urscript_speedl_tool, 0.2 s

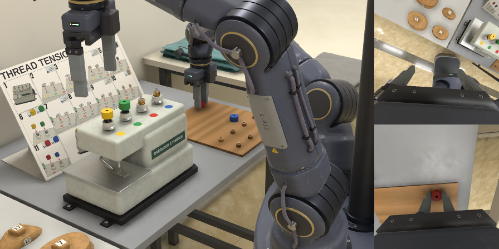R 19 781 1781, 0 100 0, 59 0 81, 26. L -166 378 983, 0 100 0, 28 0 96, 110. Base. Camera 808, -1 43 90, 100 3 0

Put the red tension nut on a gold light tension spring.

speedl(in_tool([-0.004, -0.021, -0.108, 0.00, 0.00, 0.00]), a=5) # right
rq_move(214) # right
speedl(in_tool([0.000, 0.000, 0.000, 0.00, 0.00, 0.00]), a=5) # left
rq_move(0) # left
set_base([0.000, 0.000, 0.00])
